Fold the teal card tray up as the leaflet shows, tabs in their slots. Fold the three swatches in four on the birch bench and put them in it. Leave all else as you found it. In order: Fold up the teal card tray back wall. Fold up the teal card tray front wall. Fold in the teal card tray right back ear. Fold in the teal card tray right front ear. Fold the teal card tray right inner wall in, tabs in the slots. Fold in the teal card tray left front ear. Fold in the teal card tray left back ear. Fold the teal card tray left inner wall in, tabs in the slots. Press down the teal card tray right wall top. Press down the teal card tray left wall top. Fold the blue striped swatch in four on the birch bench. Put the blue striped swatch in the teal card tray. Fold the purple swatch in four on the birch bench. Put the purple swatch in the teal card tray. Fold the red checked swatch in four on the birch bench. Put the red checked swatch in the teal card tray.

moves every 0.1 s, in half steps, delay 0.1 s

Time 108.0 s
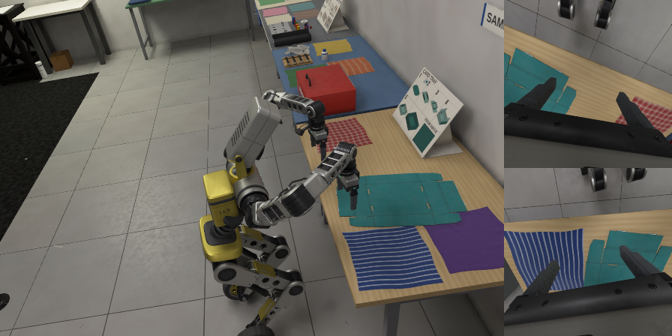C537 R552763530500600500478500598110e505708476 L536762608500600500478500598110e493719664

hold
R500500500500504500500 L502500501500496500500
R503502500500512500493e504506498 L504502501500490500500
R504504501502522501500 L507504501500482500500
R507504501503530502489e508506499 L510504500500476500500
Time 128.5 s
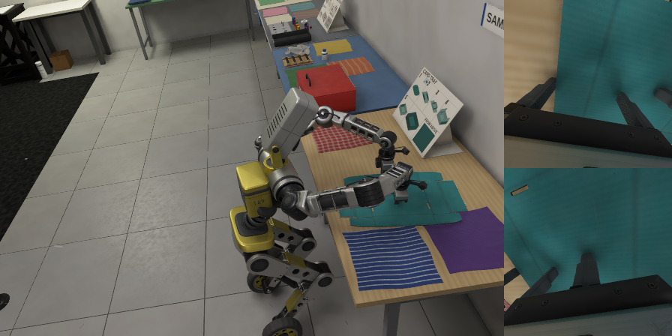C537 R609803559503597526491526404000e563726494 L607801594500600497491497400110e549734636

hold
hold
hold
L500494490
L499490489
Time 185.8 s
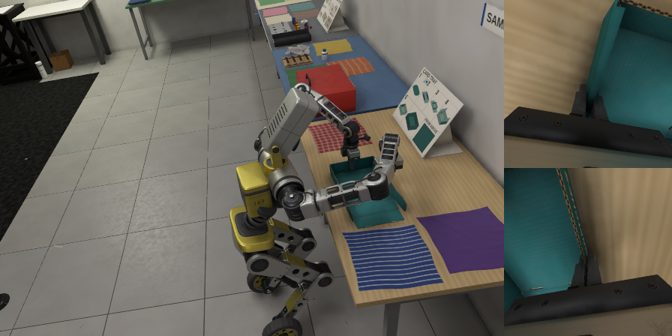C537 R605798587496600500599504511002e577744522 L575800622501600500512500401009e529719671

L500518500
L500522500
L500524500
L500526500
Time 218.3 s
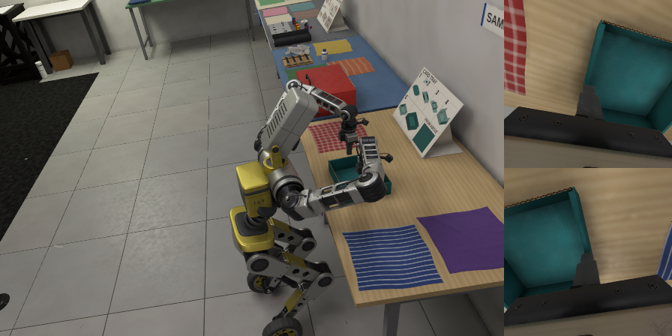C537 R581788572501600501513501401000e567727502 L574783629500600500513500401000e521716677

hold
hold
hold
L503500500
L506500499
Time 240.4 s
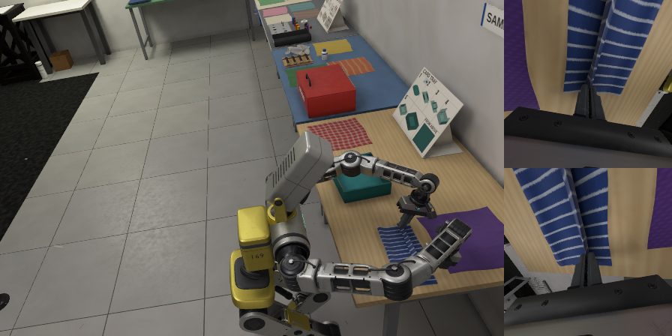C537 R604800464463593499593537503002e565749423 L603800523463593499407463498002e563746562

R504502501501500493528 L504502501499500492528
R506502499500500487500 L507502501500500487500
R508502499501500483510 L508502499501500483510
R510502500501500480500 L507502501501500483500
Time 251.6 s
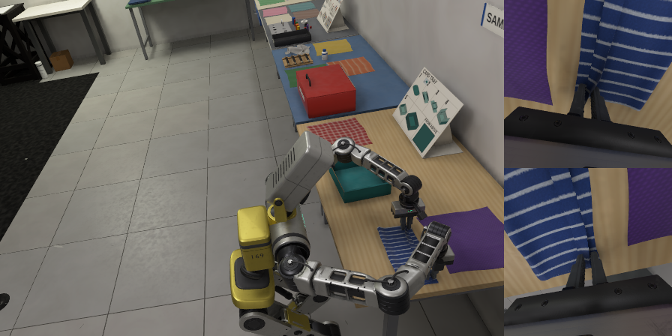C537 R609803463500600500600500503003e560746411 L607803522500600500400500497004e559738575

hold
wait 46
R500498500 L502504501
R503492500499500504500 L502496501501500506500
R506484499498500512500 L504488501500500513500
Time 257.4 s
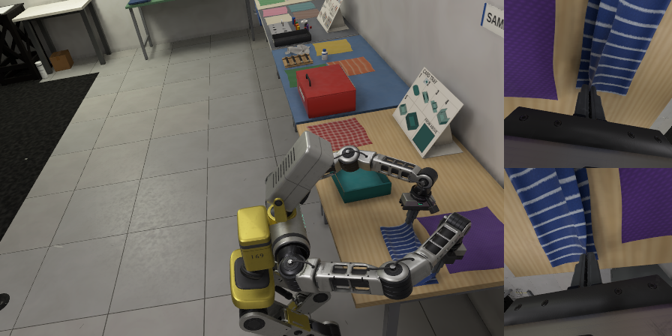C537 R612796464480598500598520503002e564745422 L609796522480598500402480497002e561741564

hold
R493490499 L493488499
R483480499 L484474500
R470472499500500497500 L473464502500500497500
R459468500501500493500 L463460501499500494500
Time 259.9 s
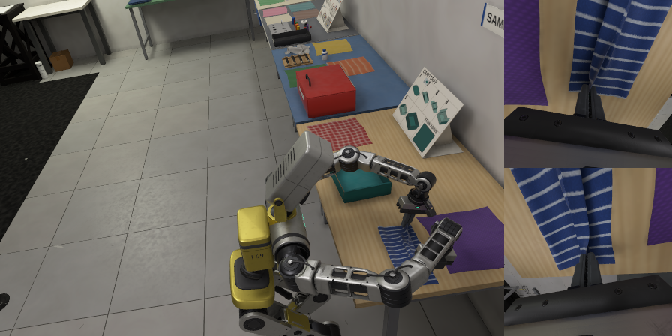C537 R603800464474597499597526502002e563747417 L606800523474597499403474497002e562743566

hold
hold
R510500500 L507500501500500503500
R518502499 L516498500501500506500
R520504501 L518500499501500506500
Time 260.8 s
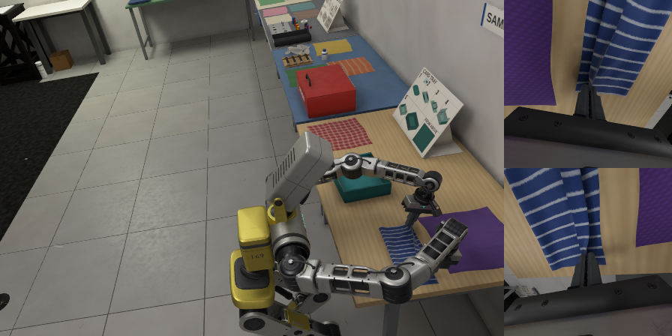C537 R608801463474597500597526502002e564748421 L610799523470595500405470497002e563747556

R502500501500500500537
hold
R500498500 L500500500
R501490498500500497500
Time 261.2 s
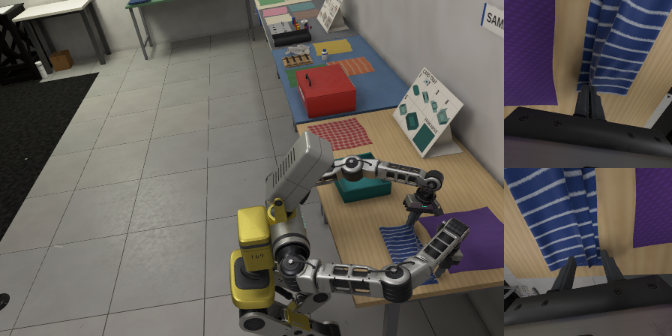C537 R608801464474597499597526502045e565748421 L610799523469595499405469497002e563747555

R503478500501500496500
R504466501501500493500e497474500 L500502500
R507460501499500492500
R504458501499500492500 L497506500
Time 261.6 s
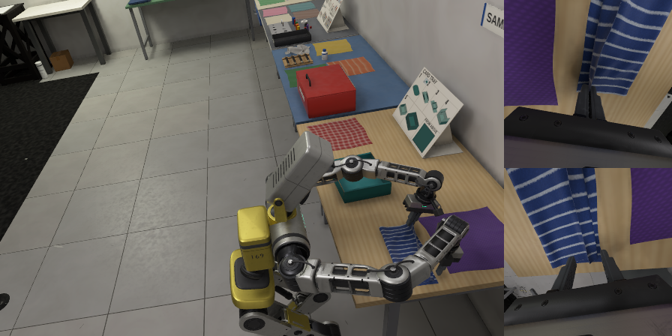C537 R609795464478598500598522502045e563743421 L610799523469595499405469497002e563747555

R500460500499500492500 L496508499
R500466500500500490500 L494508501
R500476500502500491500 L493508499
R500488500501500496500
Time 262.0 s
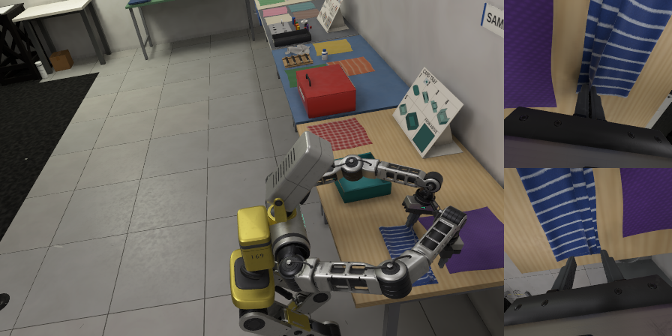C537 R610788464485599500599515503045e562740419 L609801523469595499405469497002e563747558

hold
R500500500
hold
hold
R497502500501500493500
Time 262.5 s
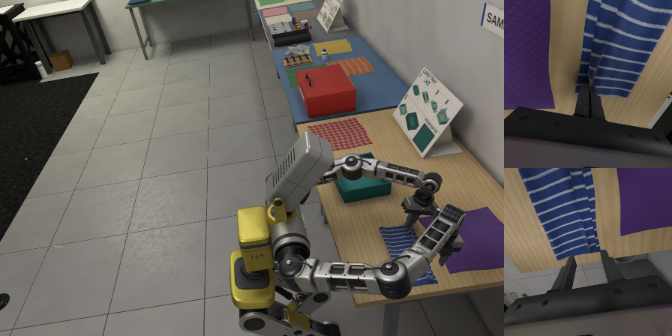C537 R610786464486599500599514502045e561739419 L609801523469595499405469497002e563747558

R494502501500500484495
R491502498500500477500
R490506500501500470492
R492508501501500467500
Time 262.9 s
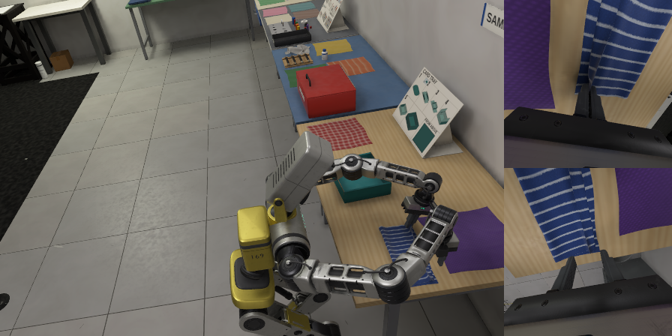C537 R608787464500600500600500503045e557739411 L609801523469595499405469497002e563747558

R492510501501500467500
R494514501502500468500
R497514500502500468493
R503514500501500467500
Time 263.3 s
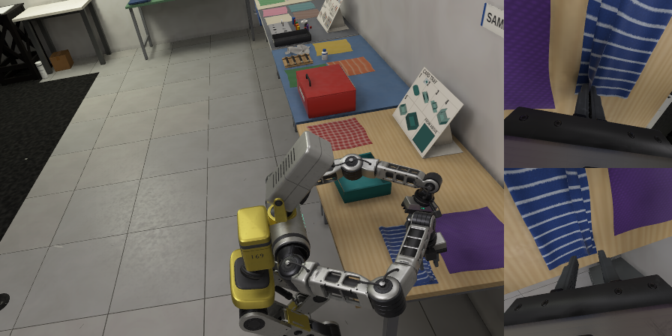C537 R607790464525597501597475502029e552740403 L609801523469595499405469497002e563747558

R504516501501500467500
R506524499499500469500
R506530499501500470496
R504528501502500476500e493512489
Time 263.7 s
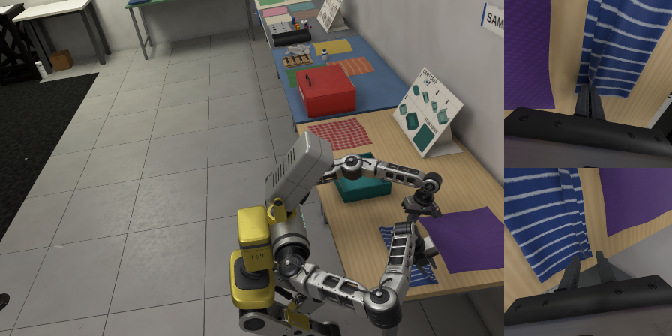C537 R608794464548588501588452503025e549743398 L609801523469595499405469497002e563747558

R504522501501500483500
R510516500500500490500
R517514498
R520510501
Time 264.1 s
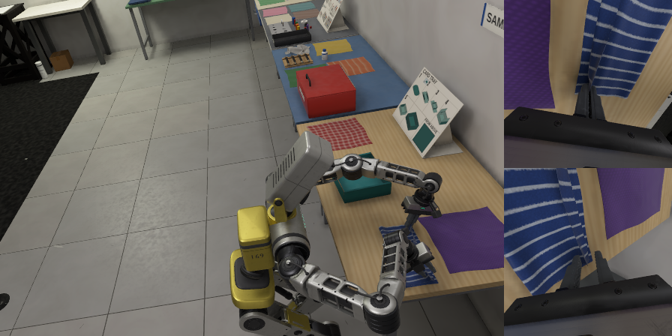C537 R609799464557582502582443502026e549745398 L609801523469595499405469497002e563747558

R520504501
R516500500
R510500500
R504500501
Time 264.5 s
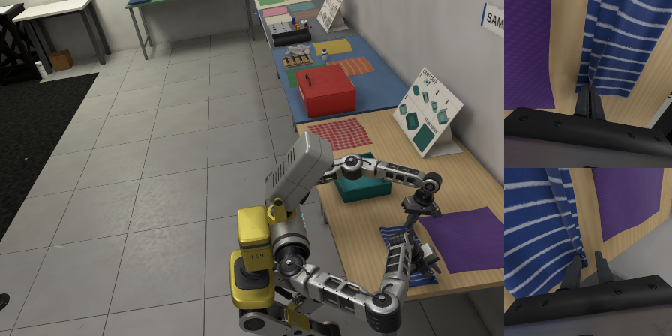C537 R613800464557582502582443502026e550745399 L609801523469595499405469497002e563747558

R503500500
hold
R500500500
R500500500499500502500
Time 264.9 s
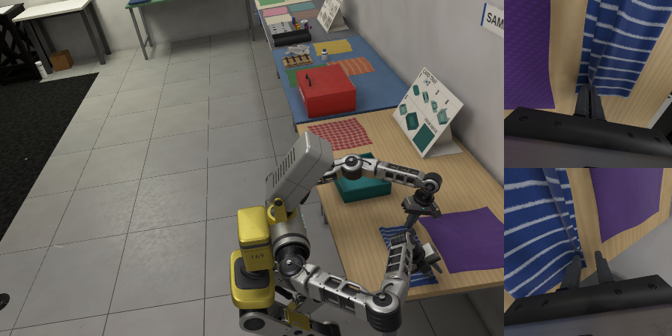C537 R614800464557582502582443502026e550745399 L609801523469595499405469497002e563747558

R500502500500500513500
R503504500500500526500
R504504501498500532500
R503504502499500533500
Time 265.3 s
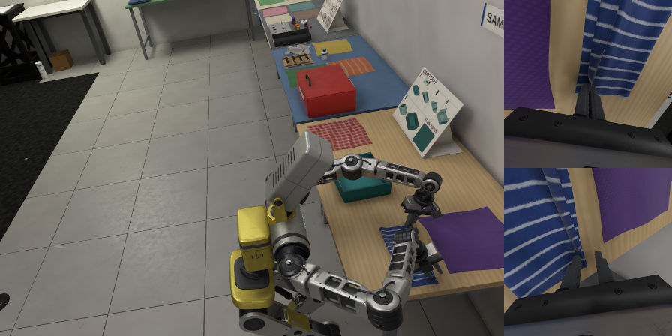C537 R614800464546589501589454502026e553744402 L609801523469595499405469497002e563747558

R503506500501500531500
R501506498501500531500
R501506498498500532500
R502506501498500532494
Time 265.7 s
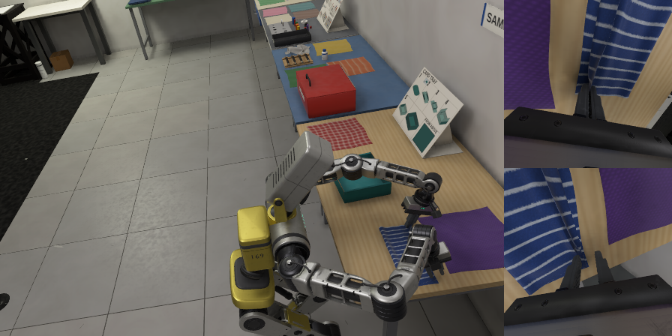C537 R615801464523597501597477502026e557744408 L609801523469595499405469497002e563747558

R499504502499500533500
R497504500499500530487
R496502499499500517500
R494500501501500506487
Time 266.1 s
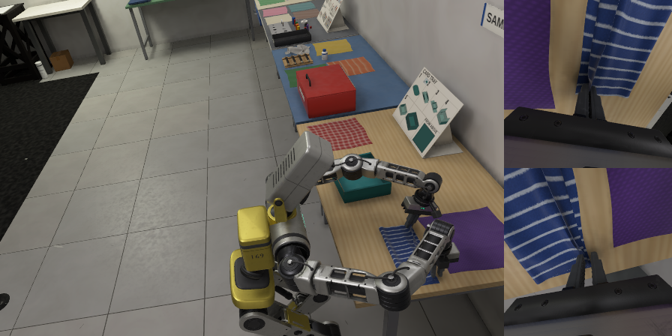C537 R614802464501600500600499503013e561746415 L609801523469595499405469497002e563747558

R491500498
R490502500e493492492
R493502499
hold
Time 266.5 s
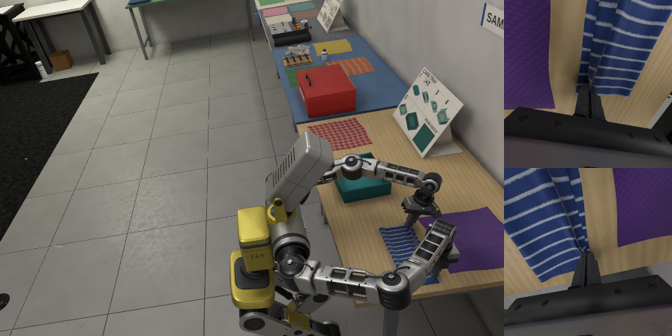C537 R613802464500600500600500503001e561744414 L609801523469595499405469497002e563747558

hold
hold
R497486498500500510500 L497490500
R491468498499500520500 L494476501
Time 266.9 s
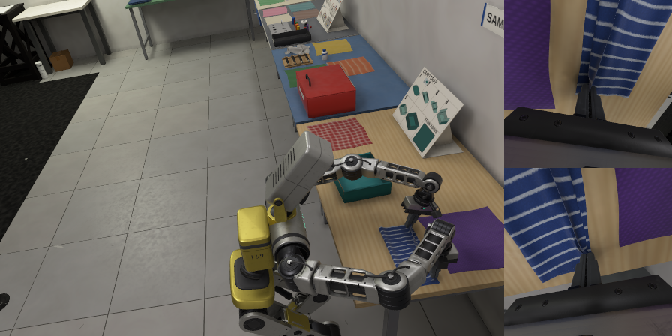C537 R612801464497600500600503502001e561744415 L609800523469595499405469497002e563747558

R483456499500500523500 L489462501500500497500
R474452497498500522500 L479454501501500493500
R464448497499500517500 L469448501502500491500
R457446496500500513500 L462446500501500493500e479448545
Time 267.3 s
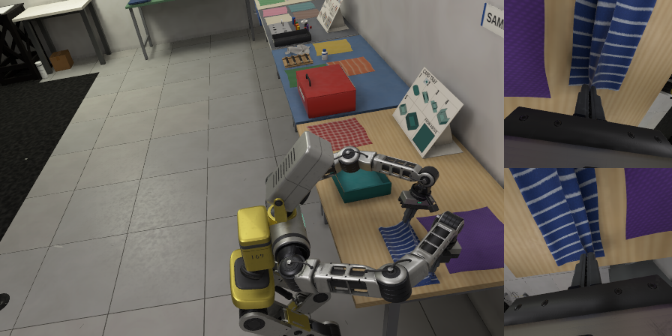C537 R607791463482598499598518502001e561741417 L605791523474597500403474497002e561739565

R451448494 L453446501499500492500
R447450496500500500500 L449450500499500492500
R447458499501500496500 L447458499501500493500
R450468499501500493500 L450468499501500493500
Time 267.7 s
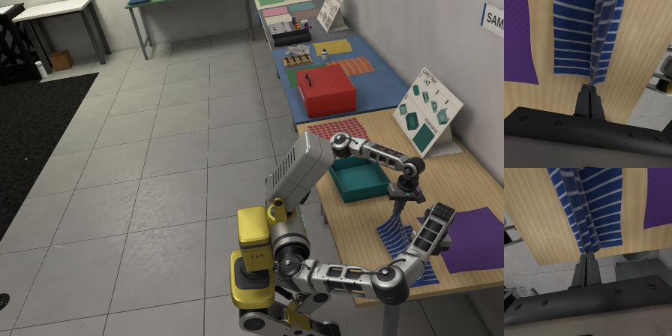C537 R595780462481598500598519503001e556736411 L594780523481598500402481497002e555729575

R457482499499500492500 L457482499499500492500
R467494499499500492500 L467494499499500492500
R483500499 L483500499
hold
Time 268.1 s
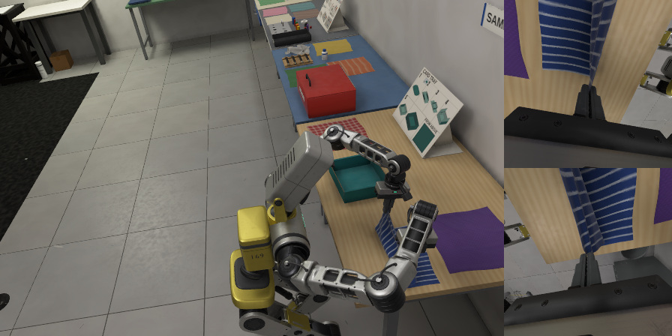C537 R588778462487599500599513502001e552735406 L587778522486599500401486497002e552725581

hold
hold
hold
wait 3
R484484500 L486492502500500497500
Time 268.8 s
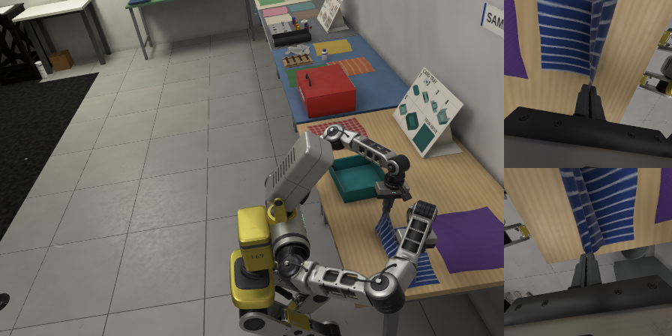C537 R588778462486599500599514502001e552735406 L587778522486599499401486497002e552725581

R472466500500500497500 L472486500501500496500
R467462499499500494500e478478485 L464484500501500496500
R468470498501500496500 L470490499501500496500
R477486500 L479498501
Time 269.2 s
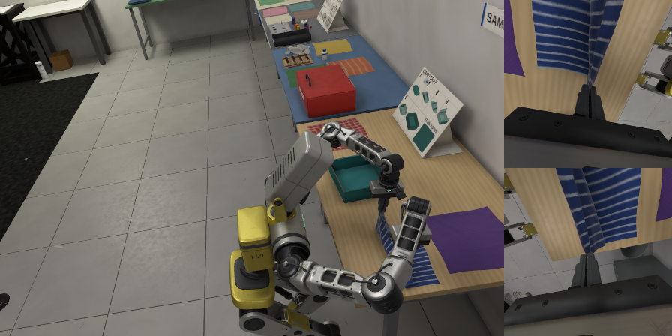C537 R582771462489599500599511503001e549731403 L581775522489599500401489497002e549722584

R489500501 L490504500
R506512499499500507500 L506514499499500504500
R521524499500500513500 L520524501499500507500
R537538501500500516500 L536536503500500510500
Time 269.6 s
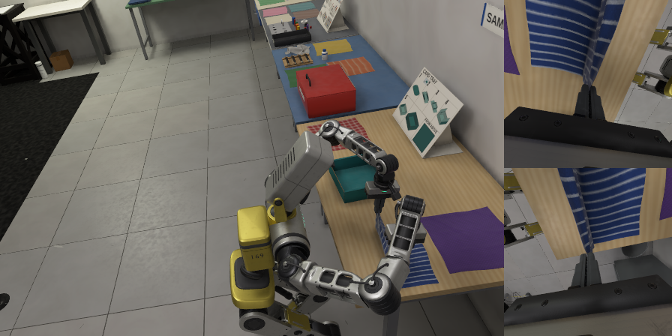C537 R581772462486599500599514503001e550732404 L580777522488599500401488497002e550724584

R547548502499500517500 L546546501500500510500
R554554500499500517500 L551550500501500508500e525532469
R557556499499500517500 L553550501499500507500e525532466
R557554502499500517500 L553548501500500510500
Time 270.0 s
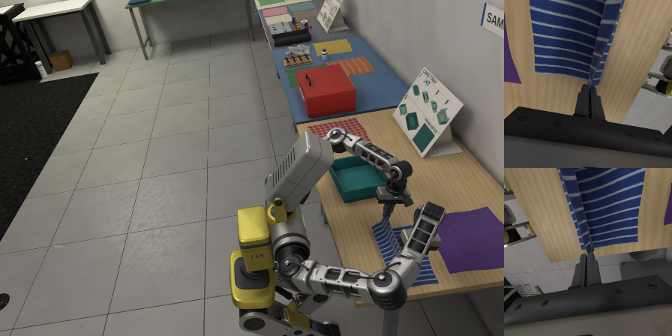C537 R592782462473596500596527503001e558738412 L590787523480598500402480497002e556732577

R557554502499500517500 L552546503498500512500
R556552501499500517500 L547542502500500510500
R553548501499500517500 L543536501501500508500
R547540502500500516500 L538528500501500508500
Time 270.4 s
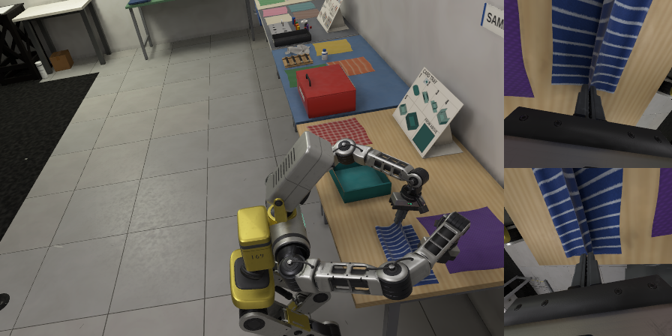C537 R604794463460592499592540502001e566746427 L601796523472596499404472497002e561741568

R538536500499500514500 L530524501501500508500
R521534499498500516500e517520591 L521516499501500506500
R517522501500500510500e510508590 L516510500499500504500
R522498502501500498500e502502568 L510506500
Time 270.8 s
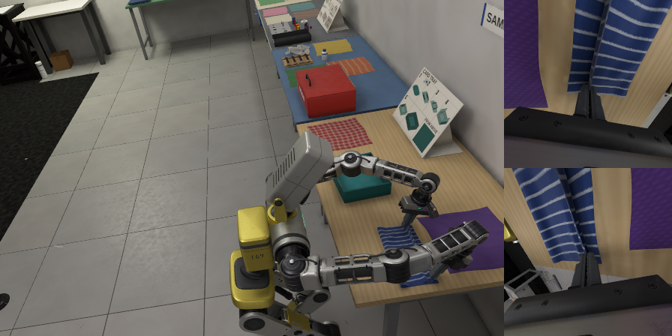C537 R611802463449586499586551502001e570752446 L607801523467594499406467497002e563747558

R514492501
hold
hold
hold
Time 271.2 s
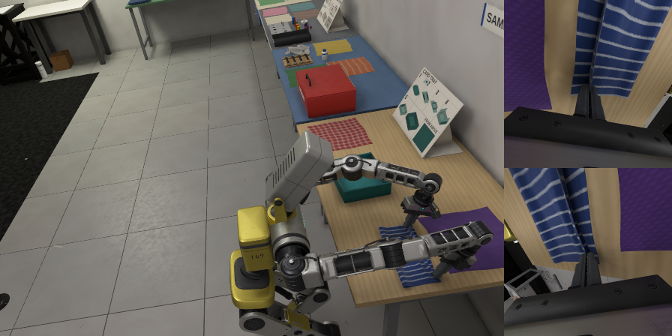C537 R614801463450587499587550502001e570752451 L608802523466594499406466497002e563748557

hold
R503500500499498489500 L502500501501500493500
R503500500499498479500 L504500501501500483500
R501498498501500473511 L504498501500500477513
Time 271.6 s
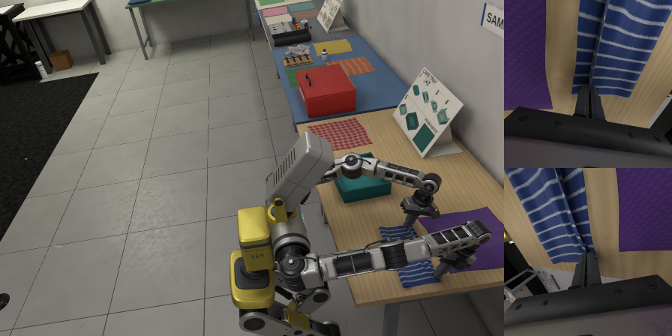C537 R614801463457590498590543503001e569745443 L608802523472596499404472497002e562745561

R506500499501502470500e479454430 L510500500501500473500
R510500500502502466520 L516502500501500470522
R512500502501500463500 L516500500500500472500
R510500500500500464508e475476444 L517500501498500473506
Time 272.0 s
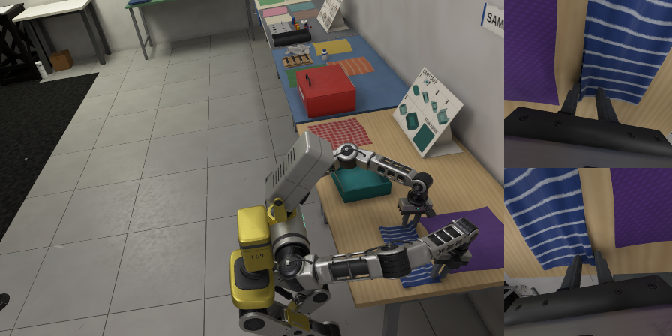C537 R616801463481598499598519502024e564735429 L611802523493600500400493497030e560740570

R513502500502500466500e477484451 L520502501499500479500
R516502500502500468504 L523502500500500484500
R516504500500500474500 L523502500502500488500
R514504501499500482500 L520502501500500490500
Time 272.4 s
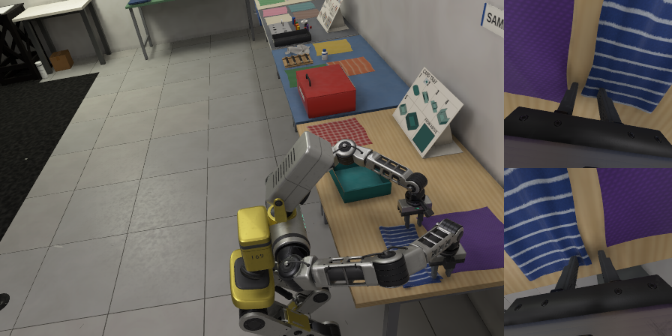C537 R619802463505600500600495503036e560732421 L616802523506600500400506497036e560739572

R513502500500500490500 L513504500
R508502499 L507504501500500500503
hold
L500500500500500500500
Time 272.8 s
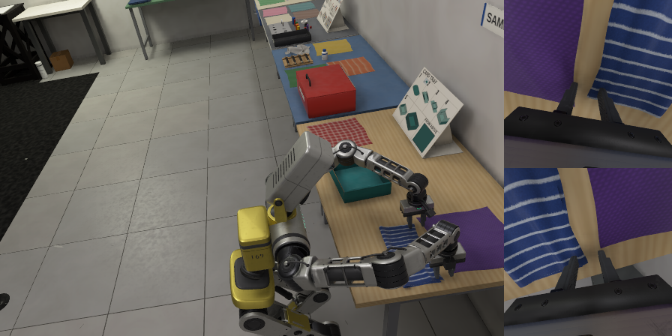C537 R621803463509600500600491502036e559732421 L618803523508600500400508497039e560739571

hold
hold
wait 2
R500482500 L495484496
R497464500 L491468493500498500500
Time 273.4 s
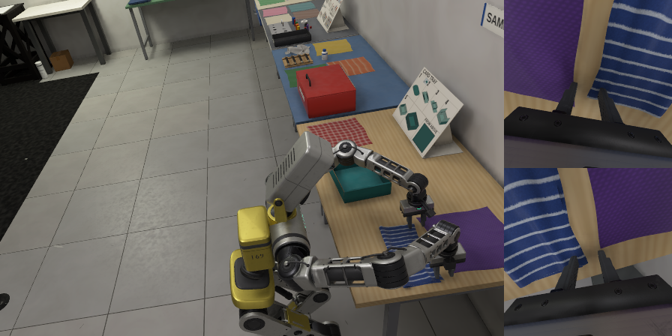C537 R620802463509600500600491502036e559731421 L618802523508600500400508497039e560739571

R490448497 L486462489498492499500
R483442492 L483464486497486500500
R472440483 L481470482496476502500e491474495
R462442474 L479478481494466501500
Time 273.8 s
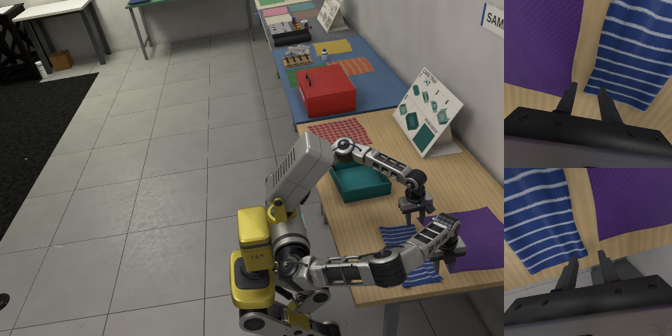C537 R618791462509600500600491503036e555726417 L614794521509600499401509489039e558733571

R452448464 L479482478494462501500
R446452462 L481484479493462502500
R441456461e451478453 L480486477493464502500
R440460463e448482456 L480488477494464501500
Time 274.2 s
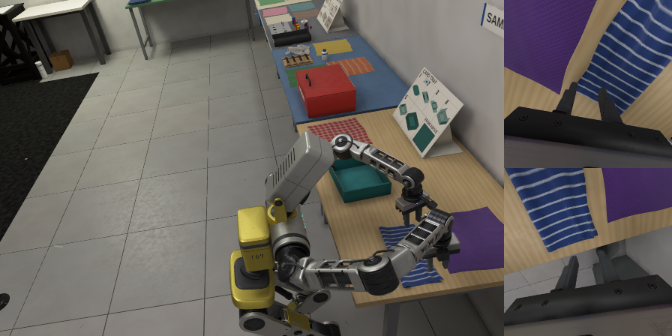C537 R607779454509600500600491503036e545721407 L610791516508600497408506461039e557730570

R441466465 L480488477494464501500
R441470468 L482490475492464501500
R440472470 L483492476492464501500
R437476470e459520455 L483492476494462501500
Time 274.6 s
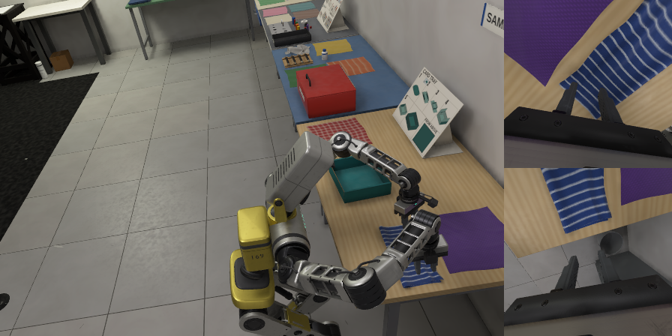C537 R594772447509600500600490503036e534720397 L606788511509599494422503437039e555727569

R434480470 L484494475494462501500
R436482472 L487496474494464501500
R445486479 L487498477494464501500
R458492485 L489500476494464501500
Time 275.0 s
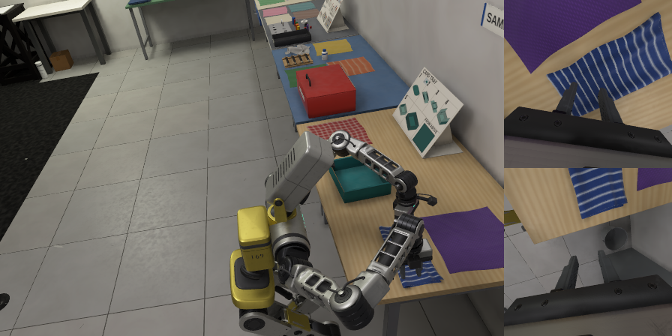C537 R580767440510600500600490503036e525725388 L603787505511599493443500418039e554724567

R479498491 L492500475497462500500
L493502477500462500500
R500500500 L493504477501464498500
L493506477501464498500
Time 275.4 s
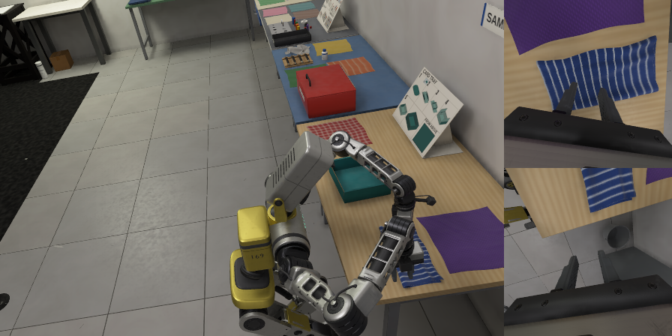C537 R576767439509600500600491502036e523727387 L601787500513599494469499405039e554722561

L494506475503462500500
L497508475502464501500e494492457
L497508478500470500500e493494467
L497504485501478498500
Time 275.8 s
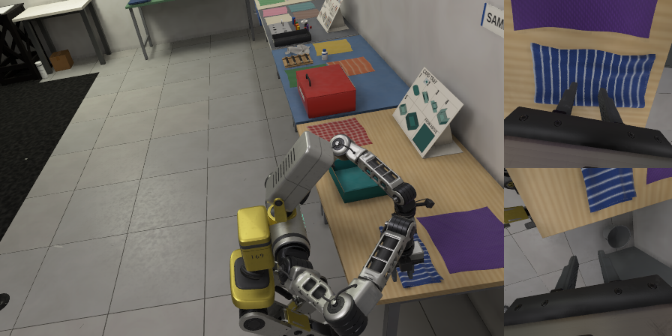C537 R576767439509600500600491502036e523727387 L600789494514599499495500400039e553721553

L498502493
L501502498500498500500
hold
L500500500
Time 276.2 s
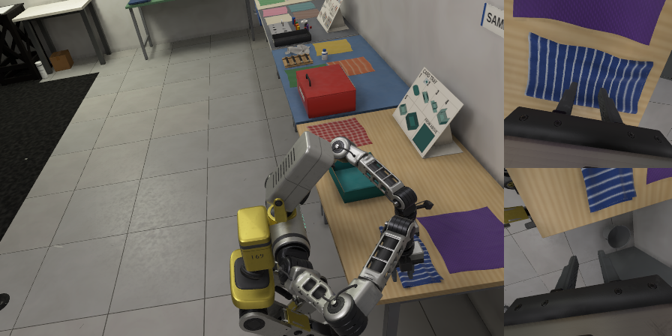C537 R576767439509600500600491503036e523727387 L599789493514599501503500400039e553721552

L500500500
L500508500
L501518498500498503500
L504528498501498506500
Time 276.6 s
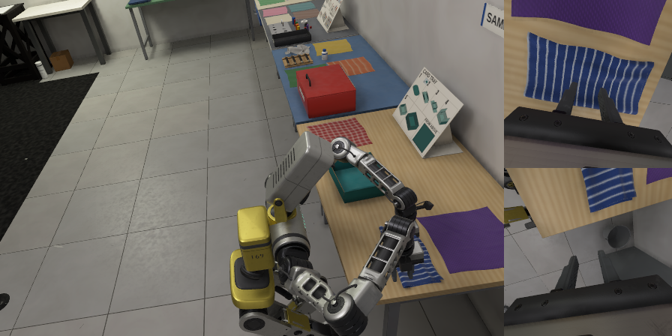C537 R576767439509600500600491503036e523727387 L600791493513599501503500400039e553722551

L504534498501498506500
L504536498499496504500
L506536499498496506500
L504530498
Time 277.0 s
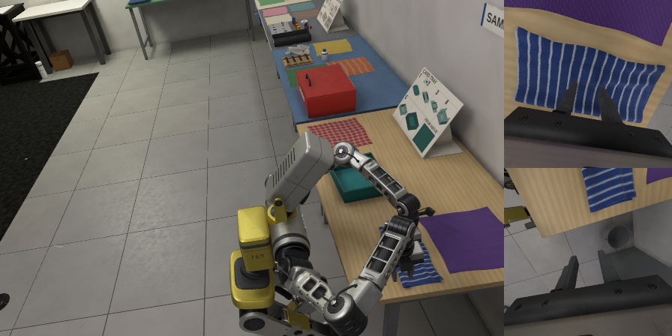C537 R576767439509600500600491502036e523727387 L601799493509600500506500400039e556727550

L501522498500500503500
L501516498
L500514500
L500512500
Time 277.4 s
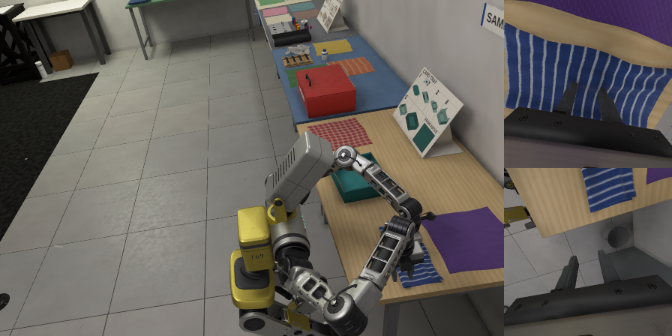C537 R576767439509600500600491502036e523727387 L601803492507600501506500400039e557730549

L500508500
hold
L500506500500498500496
hold
hold
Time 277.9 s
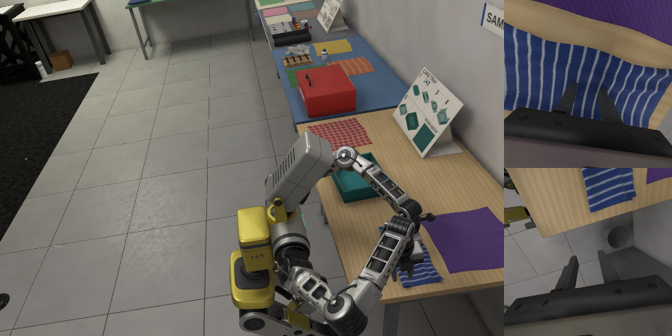C537 R576767439509600500600491502036e523727387 L601804492508600500507500400035e557730549

hold
L500506500502502501495
hold
L500506500500500500500
